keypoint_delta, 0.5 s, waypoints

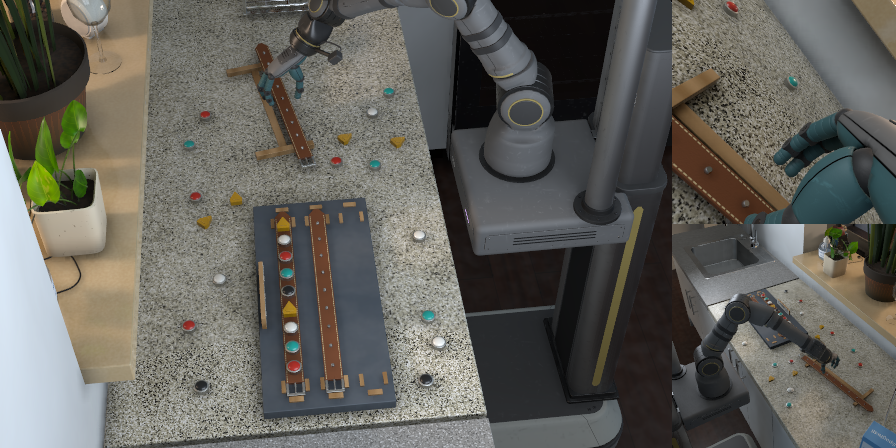R -146 1425 1736, 0 100 0, -96 0 -26, 43, tips 12 12 105, 18 68 105, 3 67 105. Base. Camera 1481, -2 72 69, 100 3 0

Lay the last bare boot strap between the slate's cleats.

R494508541499500501500499500t500500500i500500500m500500500 B500500500
